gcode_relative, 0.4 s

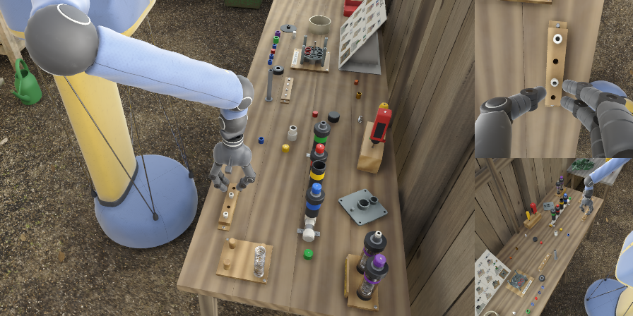R 572 -510 76, -2 0 -100, -100 4 2, 24, tips 0 -24 177, 15 23 178, -15 23 179. Base. Camera 720 -1337 1019, -11 70 -70, 99 16 0

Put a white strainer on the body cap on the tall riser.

G91 G1 X-0.7 Y-0.5 Z-24.1 A0.0 B0.0 C0.0 S6.3
M100 (thumb) 0.0 7.8 0.0
M100 (index) 0.0 -6.6 0.0
M100 (middle) 0.0 -6.8 0.1
